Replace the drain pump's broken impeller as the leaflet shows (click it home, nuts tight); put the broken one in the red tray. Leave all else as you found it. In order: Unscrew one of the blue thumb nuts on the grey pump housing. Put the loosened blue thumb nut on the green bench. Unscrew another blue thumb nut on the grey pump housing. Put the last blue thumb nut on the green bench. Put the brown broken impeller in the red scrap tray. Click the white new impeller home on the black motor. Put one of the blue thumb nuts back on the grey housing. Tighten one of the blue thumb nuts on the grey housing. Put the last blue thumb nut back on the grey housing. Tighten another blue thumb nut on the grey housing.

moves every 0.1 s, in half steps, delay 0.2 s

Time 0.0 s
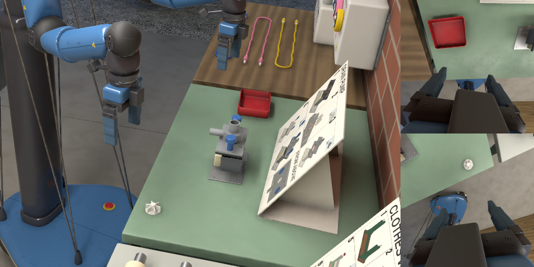C532 R468675522500600500459500409094e414640577 L534675629500600500459500409094e470637673

hold
B501497501
B505490505
B510479510
B515469514
B519461518
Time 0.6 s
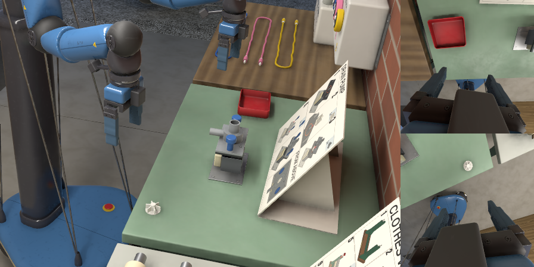C532 R469675521500600500460500408094e415640575 L534675628500600499460500408094e470637671

B522454521
B525448524
B527444526
B528443527
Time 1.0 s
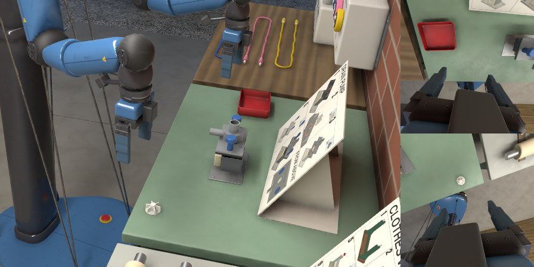C532 R478675503500600500466500406094e420640557 L536675614500600500466500406094e469637656

B528443527
B527445527
B526448525
B523453522
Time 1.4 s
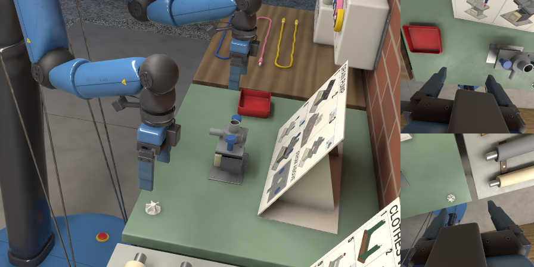C532 R491675482500600500474500404094e429640531 L540675597500600500474500404094e470637633

B519459519
B515468515
B511478510
B506488506
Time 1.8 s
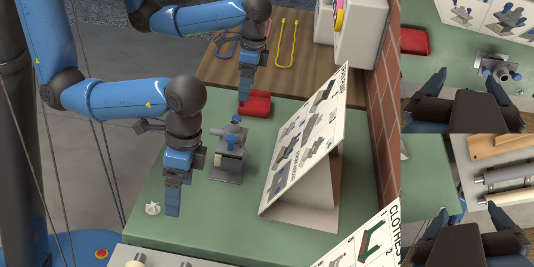C532 R503676465500600500480500402094e438640509 L544675583500600500480500402094e472637614

hold
hold
hold
hold
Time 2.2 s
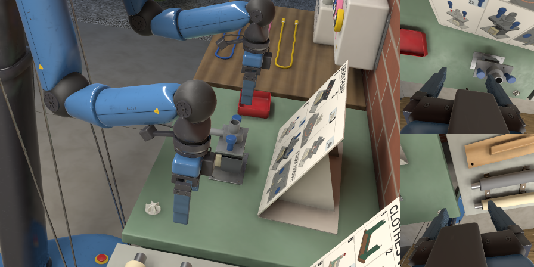C532 R506676462500600500482500402094e441640503 L546675581500600500481500402094e473637609

hold
hold
hold
hold
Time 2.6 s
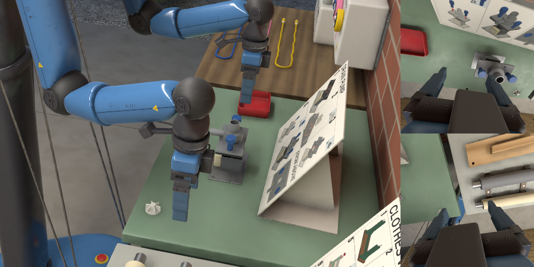C532 R506675462500600500481500402094e441640503 L545675581500600500481500402094e473637609

hold
R505498519500506500460 L490504513500500500460
R513500541500516500460 L481510523500500500460
R521504565500526500460 L471516536500500500460
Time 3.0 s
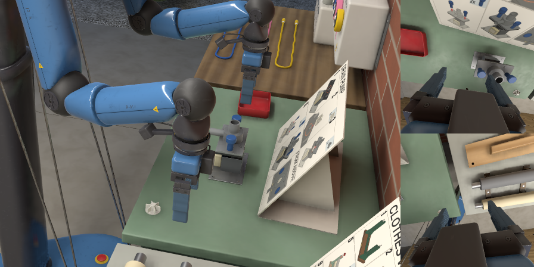C532 R506675463500600500481500402094e441640503 L545675581500600500481500402094e473637609

R529504586500532500500 L461520549
R533502600500536500460 L452526560500500500460
R535502604501538498467 L450528566
R534504605501540498500 L452526562
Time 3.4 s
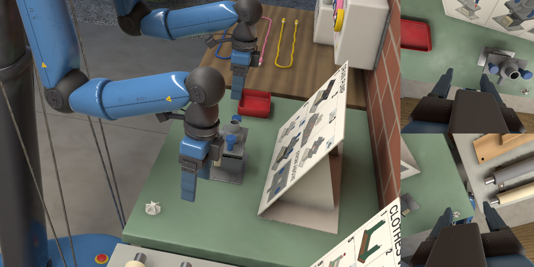C532 R511676479500600500461500408066e441641507 L538679590500600500481500402058e465640613

R535504604500540500500 L456524553
R536504602503540499500 L467518538
R536504602503540499500 L480512525
R536504602500540500500 L490506513
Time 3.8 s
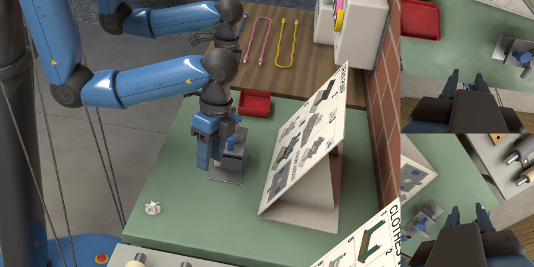C532 R519677502500600499435499424040e443640512 L527685603500600500481500402040e452642619

R538504603501540498500
R537504605503538499500
R534504601503538499500
R529504586501532498500
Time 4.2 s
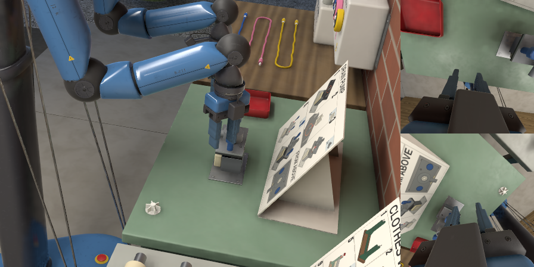C532 R527678525500600499415500448040e449639517 L526686606500600500481500402040e448643620

R522508567501526498500
R514524542502518501500
R508542521502508501500
R505544510501502498500
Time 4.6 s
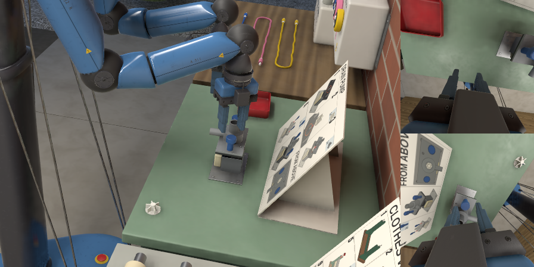C532 R533680543500600499405500468040e456636523 L526686606500600500481500402040e448643620

R501536503
R498522499
R500508500
hold
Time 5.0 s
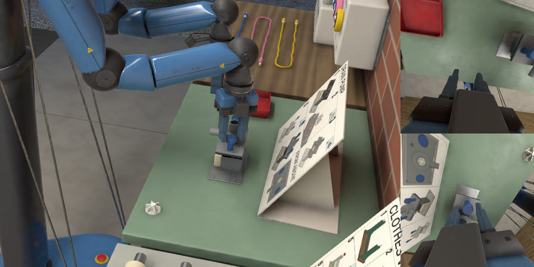C532 R534689544500600500404500470040e457636524 L526686606500600500481500402040e448643620

hold
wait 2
R499500497500498500477
R498500496500486500500
R498498499500446500500
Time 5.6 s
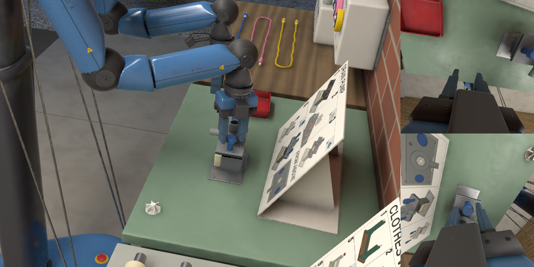C532 R534689544500600500405500470040e457636524 L526686606500600500481500402040e448643620

R500498500500406500500
R500498500500388500500
R500500500500384500500
R498498499500386500500
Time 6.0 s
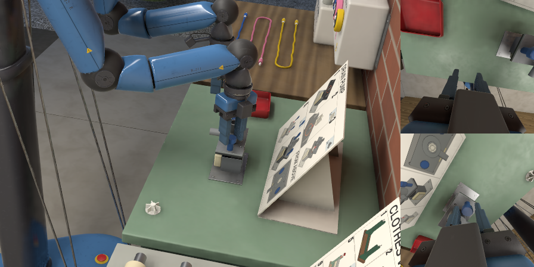C532 R534689544500600500424500435029e456636524 L526686606500600500481500402040e448643620

R498498499500386500500
R498498499499384502492
R498498499499384502500
R498498499500386500500
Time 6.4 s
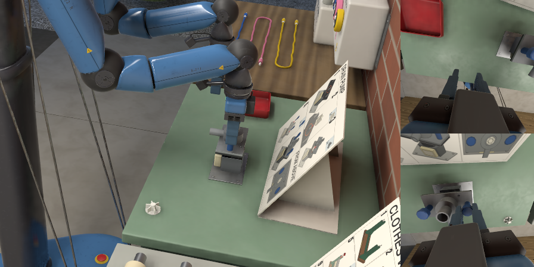C532 R534689544500600500502500400025e456636524 L526686606500600500481500402040e448643620

R498498499500386500500
R498498499500384500500
R498498499500384500500
R498496499500386500500
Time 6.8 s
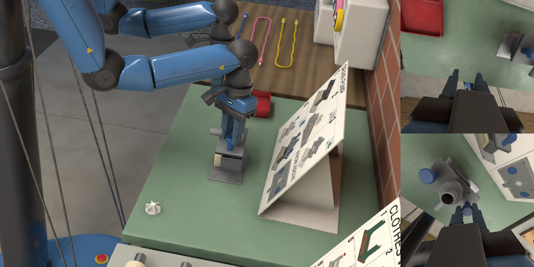C532 R534689544500600500579500438025e456636524 L526686606500600500481500402040e448643620

R499496497500386500500
R499496497500386500500
R499496497498384499500
R499496497498384499500
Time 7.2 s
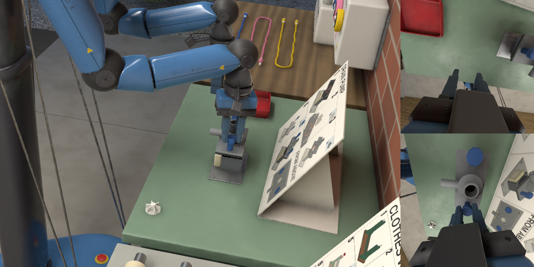C532 R534689544500600501598500522025e456636524 L526686606500600500481500402040e448643620

R501496498500386500500
R501496498500386500500
R501496498500394500500
R501496498500434500500
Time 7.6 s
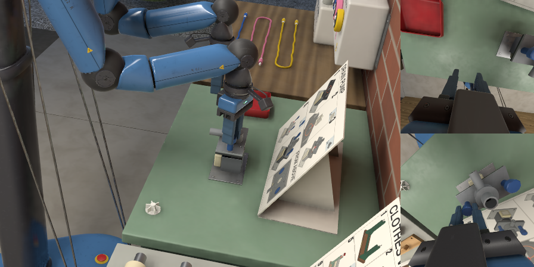C532 R534689544500600500545500589025e457636524 L526686606500600500481500402040e448643620

R501496498501476498500
hold
hold
R500498500500506500510
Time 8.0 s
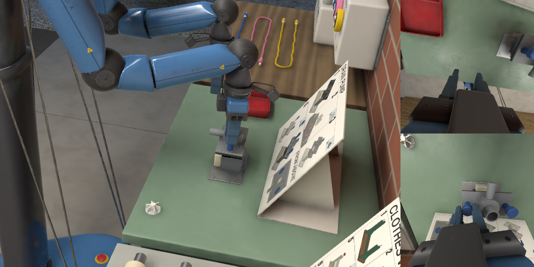C532 R534689544500600500494500600025e456636524 L526686606500600500481500402040e448643620

R500500500500518500509
R501500498500556500500
R501500498500596500500
R501500498500614500500
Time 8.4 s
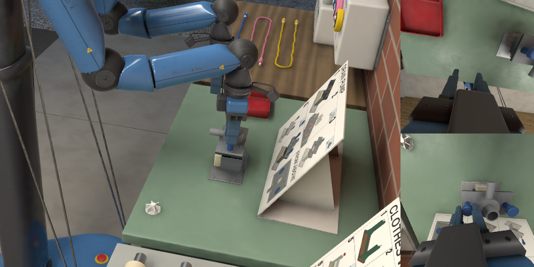C532 R534689544500600500500500600025e457636524 L526686606500600500481500402040e448643620

R500500500500618500500
R500500500500616500500
R499500502500616500500
R497498501500618500500
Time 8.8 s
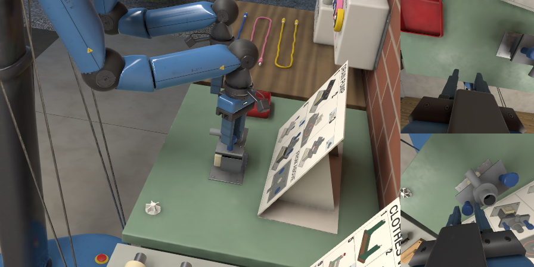C532 R534689544500600500572500569034e457636524 L526686606500600500481500402040e448643620

R497498501500616500500
R500500500500616500500
R500500500499616502500
R500500500499616502500
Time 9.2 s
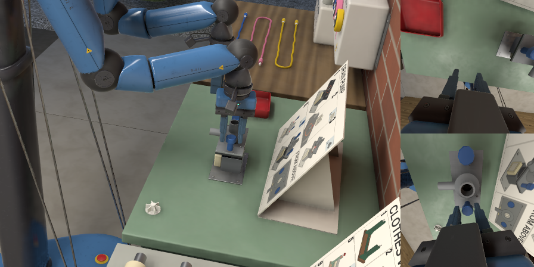C532 R533689544500600501599500486034e456636524 L526686606500600500481500402040e448643620

R500500500500616500500
R500500500500616500500
R500498500500618500500
R500498500500618500500
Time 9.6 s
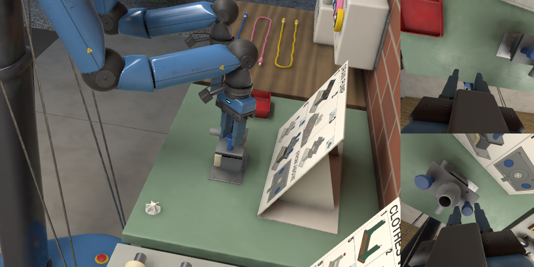C532 R534689544500600500551500414034e456636524 L526686606500600500481500402040e448643620

R500500500500616500500
R500500500500616500500
R500498500500616500500
R500498500500616500500
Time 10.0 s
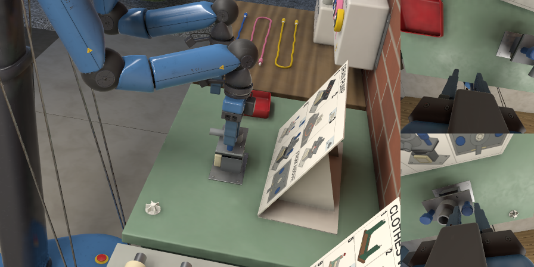C532 R534689544500600500464500407034e457636524 L526686606500600500481500402040e448643620

R500500500500616500500
R500500500498616499500
R500500500498616499500
R500498500500618500500
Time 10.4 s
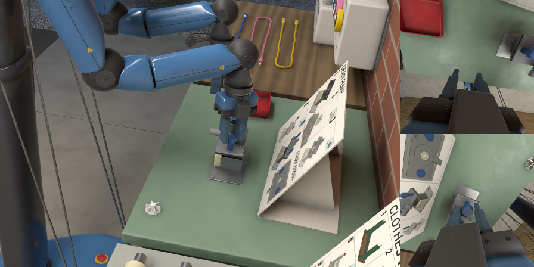C532 R534689544500600500405500470034e457636524 L526686606500600500481500402040e448643620

R498498499501618498500
R498500499501616498500
R500500500500608500500
R500500500500568500500
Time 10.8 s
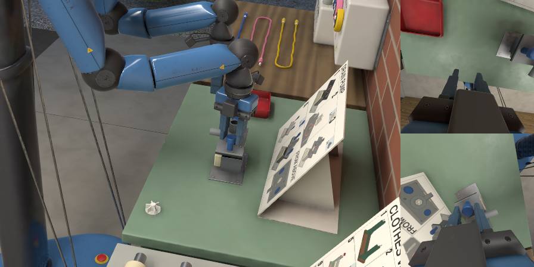C532 R534689544500600500417500556034e456636524 L526686606500600500481500402040e448643620

hold
hold
hold
R500500500500496500483
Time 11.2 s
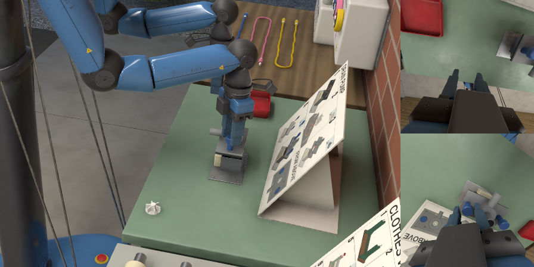C532 R534689544500600500456500590034e456636524 L526686606500600500481500402040e448643620

R500500500500484500500
R500498500500444500500
R500498500500404500500
R498498499500388500500
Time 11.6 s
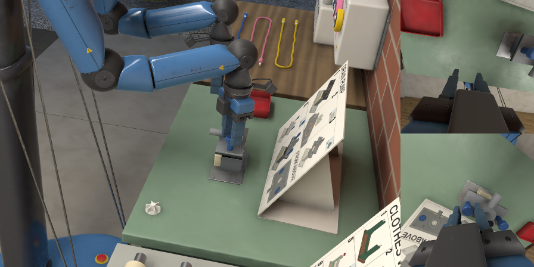C532 R534689544500600500451500587031e456636524 L526686606500600500481500402040e448643620

R498498499500384500500
R500498500500384500500
R500498500500384500500
R500496500500382500500
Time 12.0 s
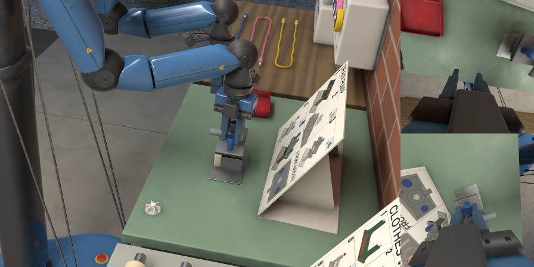C532 R534689544500600500403500525025e456636524 L526686606500600500481500402040e448643620

R500496500500382500500
R500496500500384500500
R500496500500384500500
R501496498500384500500
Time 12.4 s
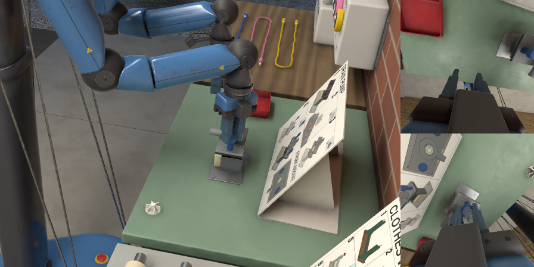C532 R534689544500600500420500440025e456636524 L526686606500600500481500402040e448643620

R501496498500382500500
R500496500500384500500
R500496500500384500500
R500496500500382500500
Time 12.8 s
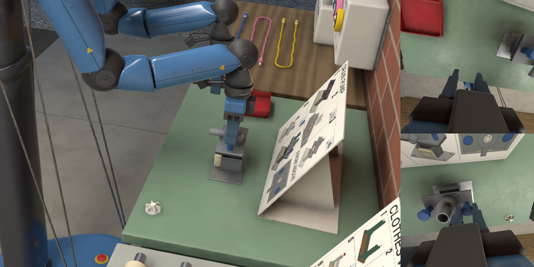C532 R534689544500600500498500400025e457636524 L526686606500600500481500402040e448643620

R500496500501382498500
R500496500501384498500
R500494500500384500500
R500494500500384500500
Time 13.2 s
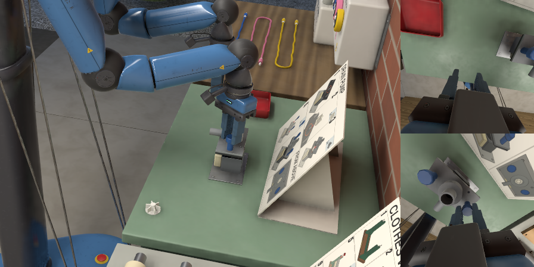C532 R534689544500600500577500436025e456636524 L526686606500600500481500402040e448643620

R500494500500382500500
R500494500500382500500
R500494500500384500500
R500494500500384500500
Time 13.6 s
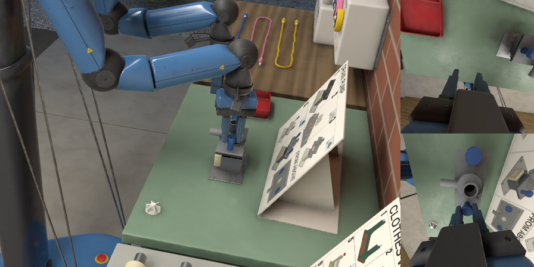C532 R534689544500600500598500520025e456636524 L526686606500600500481500402040e448643620

R500494500500384500500
R498494499500384500500
R498494499500392500500
R498494499500432500500
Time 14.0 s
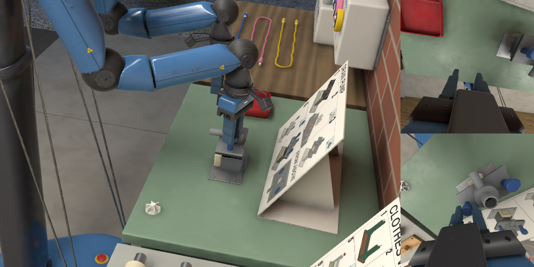C532 R534689544500600500545500589025e457636524 L526686606500600500481500402040e448643620

hold
hold
hold
R500496500500504500510
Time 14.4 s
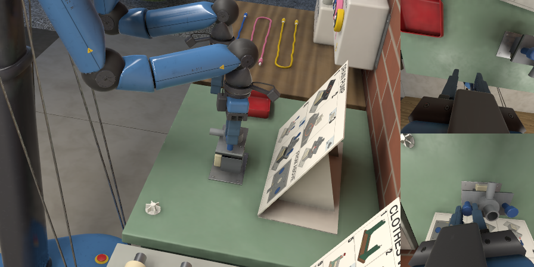C532 R534689544500600500495500600025e456636524 L526686606500600500481500402040e448643620

R500498500500516500508
R498498499500556500500
R498500499500596500500
R498502499500612500500
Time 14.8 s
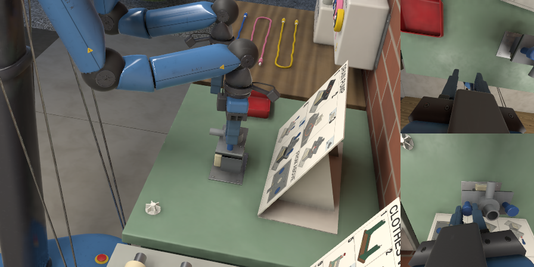C532 R534689544500600500500500600029e457636524 L526686606500600500481500402040e448643620

R500500500500616500500
R500500500500616500500
R499500502500616500500
R497500501500616500500
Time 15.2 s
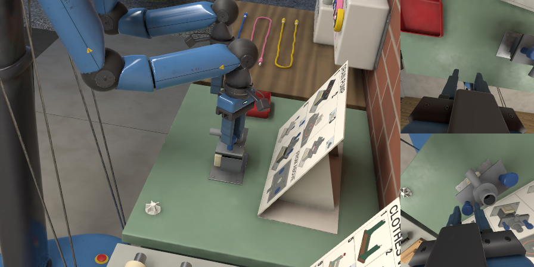C532 R534689544500600500572500569033e456636524 L526686606500600500481500402040e448643620

R498500499500616500500
R500500500500618500500
R500500500500618500500
R500498500500616500500
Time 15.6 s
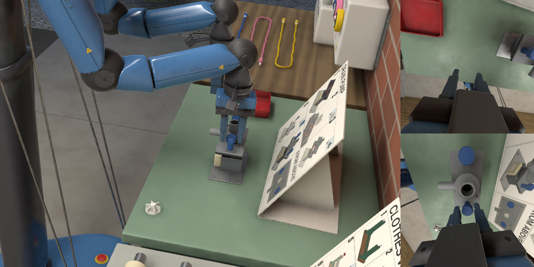C532 R534689544500600500599500487033e456636524 L526686606500600500481500402040e448643620

R500498500500616500500
R500500500500618500500
R500500500500616500500
R500498500500616500500
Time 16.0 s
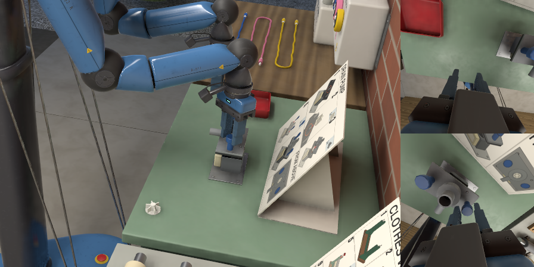C532 R534689544500600500551500414033e456636524 L526686606500600500481500402040e448643620

R498498499500616500500
R500500500500616500500
R500500500501616498500
R500500500501616498500
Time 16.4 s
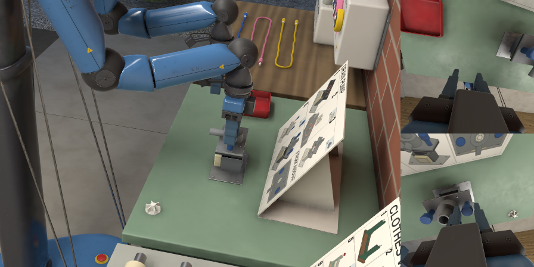C532 R534689544500600500464500407033e457636524 L526686606500600500481500402040e448643620

R498500499500616500500
R500498500500618500500
R499498502500618500500
R499500502500616500500
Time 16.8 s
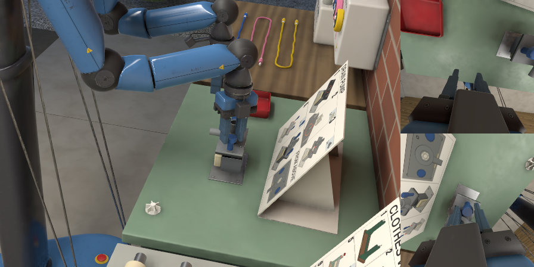C532 R534689544500600500405500469033e456636524 L526686606500600500481500402040e448643620

R500500500500616500500
R500500500501616498500
R500498500500608500500
R500498500500566500500
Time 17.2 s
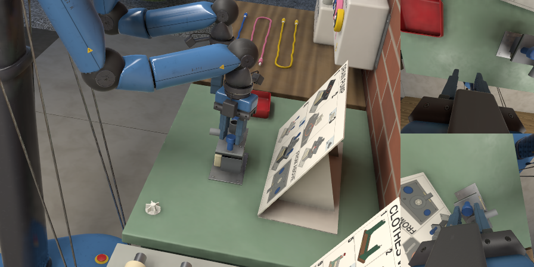C532 R534689544500600500417500556033e457636524 L526686606500600500481500402040e448643620

R500500500500522500500
hold
hold
R500498500500496500484
